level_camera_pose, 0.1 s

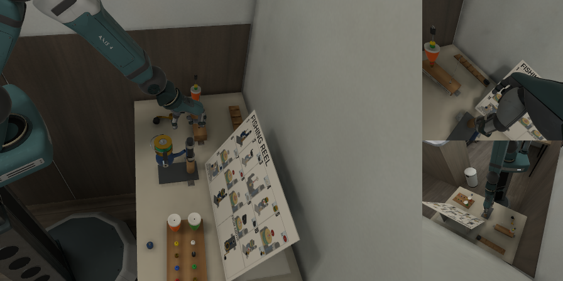R -43 767 692, -9 100 2, 98 8 19, 48, tips 16 4 124, 15 90 125, 7 43 74. Base. Camera 973, 3 77 63, 100 -4 0
R489692423491600502598508519048t500500500i500500500m500500500 B500500500

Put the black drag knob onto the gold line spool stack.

R501697431488599504598511518048m500500501
